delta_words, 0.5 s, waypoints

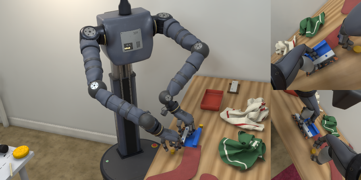R 107 994 1209, 6 100 1, 99 -6 16, 31, tips 15 24 124, 24 69 125, 6 70 125, -10 40 59, -21 39 54. L 190 999 1324, 0 100 0, -94 0 35, 17, tips 14 -29 125, 24 -61 126, 6 -61 126, -10 -40 66, -21 -39 59. Camera 1025, -3 48 88, 100 7 0

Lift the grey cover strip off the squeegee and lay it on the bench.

R up 5 tipaway 0 close 1t500500500i500501500m501499500r500500504l500500504 L down 3 away 1 tipaway 0 close 16t502485496i499507498m500504498r500500497l501499497
